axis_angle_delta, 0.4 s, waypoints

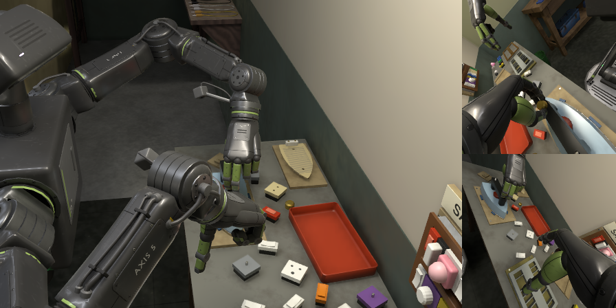R 377 -273 213, 0 1 -100, 82 57 0, 96, tips 15 -12 123, 23 106 124, 6 106 125, -10 40 66, -21 39 60. L 437 17 127, -1 0 -100, 26 97 0, 16, tips 15 -31 124, 24 -62 125, 6 -62 126, -10 -40 60, -21 -41 54. Base. Camera 271 -856 782, 15 82 -55, 99 -16 3

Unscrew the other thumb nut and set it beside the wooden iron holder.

right position: 0.0 -0.1 0.0; rotation: -0.13 -0.14 0.98 0.4; thumb: 0.0 0.0 0.0; index: 0.0 0.0 0.0; middle: 0.0 0.0 0.0; ring: 0.0 0.0 0.0; little: 0.0 0.0 0.0
left position: 0.0 0.0 0.0; rotation: 0.00 -0.01 1.00 43.5; gripper: 0.1; thumb: 0.1 -1.4 -0.5; index: -0.1 0.8 -0.3; middle: 0.0 0.9 -0.3; ring: 0.0 -0.1 -0.3; little: 0.0 0.0 -0.2
base: 0.0 0.0 0.0
